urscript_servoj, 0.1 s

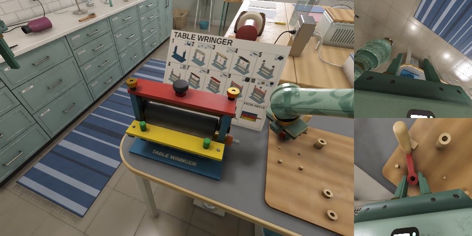R joints 106 34 -124 83 94 -84 -40, 611 -322 27, 25 -42 -88, -85 -53 1, 27. L joints 141 64 -117 83 -121 127 -117, 496 463 286, -1 1 -100, 100 5 0, 54. Torso joints 261. Base. Head 7 45. Camera 180 10 497, 70 8 -71, 12 -99 0
servoj([1.8573, 0.5915, -2.1625, 1.4517, 1.6344, -1.4628, -0.6948]) # right
rq_move(192) # right
servoj([2.4531, 1.1215, -2.0397, 1.4424, -2.1070, 2.2226, -2.0350]) # left
rq_move(130) # left
set_torso([0.261])
set_base([0.000, 0.000, 0.0000])
set_head([0.1171, 0.7910])

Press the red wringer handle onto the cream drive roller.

servoj([1.8985, 0.6179, -2.1227, 1.4410, 1.7685, -1.5015, -0.7418]) # right
rq_move(254) # right
set_base([0.000, 0.000, 0.0003])
set_head([0.1181, 0.7913])
